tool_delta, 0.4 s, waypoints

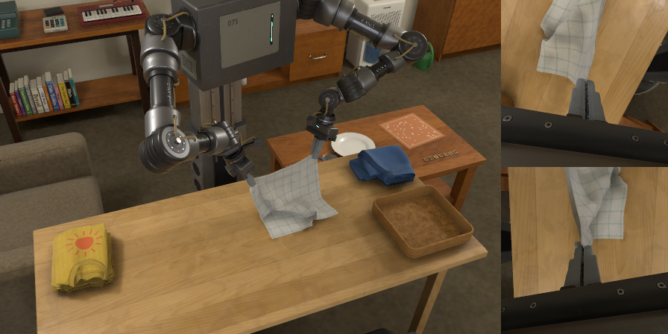R 4 1095 1235, 39 91 8, 54 -16 -83, 2. L 227 1095 1379, -23 92 -32, -54 16 83, 2. Base. Camera 2037, 0 64 77, 100 0 0

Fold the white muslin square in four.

R494475513506500502498 L494526514495500498498 B500500500
